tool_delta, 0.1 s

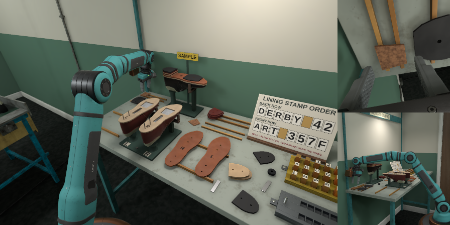R -200 544 1230, -16 98 12, -55 1 -83, 59. Camera 611, -4 52 85, 100 7 0

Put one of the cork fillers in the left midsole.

R501498520500508503501
